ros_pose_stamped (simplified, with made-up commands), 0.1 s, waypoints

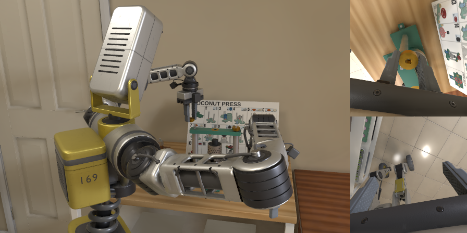R 330 -270 214, 0 0 -100, -7 -100 0, 110. L 461 349 256, 0 1 -100, 96 27 0, 30. Base. Camera -223 -931 720, 41 86 -30, 90 -44 -3
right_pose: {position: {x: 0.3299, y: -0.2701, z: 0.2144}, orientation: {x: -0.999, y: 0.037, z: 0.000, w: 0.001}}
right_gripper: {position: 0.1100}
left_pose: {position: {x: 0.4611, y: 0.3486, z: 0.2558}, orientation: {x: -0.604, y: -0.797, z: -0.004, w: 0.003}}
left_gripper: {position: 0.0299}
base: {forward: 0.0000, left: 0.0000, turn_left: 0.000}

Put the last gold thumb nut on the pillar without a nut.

right_pose: {position: {x: 0.3293, y: -0.2700, z: 0.2141}, orientation: {x: -0.999, y: 0.034, z: 0.000, w: -0.002}}
left_pose: {position: {x: 0.4628, y: 0.3177, z: 0.2694}, orientation: {x: -0.513, y: -0.858, z: -0.003, w: 0.003}}
left_gripper: {position: 0.0210}
base: {forward: 0.0000, left: 0.0000, turn_left: 0.001}
